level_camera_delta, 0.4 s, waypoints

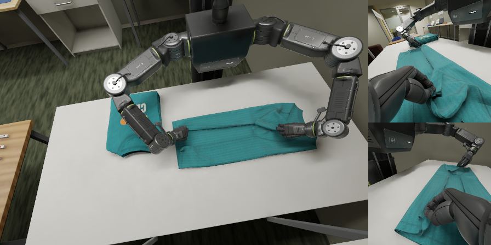R -80 776 356, -9 80 59, 99 0 15, 0, tips 15 42 101, 18 51 107, 5 47 106, -10 41 103, -23 42 91. L 407 760 340, -7 88 47, 100 4 9, 0, tips 9 -43 100, 18 -44 105, 6 -50 107, -11 -40 102, -23 -42 92. Base. Camera 815, -7 89 45, 100 8 0

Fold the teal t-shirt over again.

R500501500t498496501i499492497m499499498r500507500l499506501 L501505496t503504502i499501499m498504497r500493500l500495499 B500500500
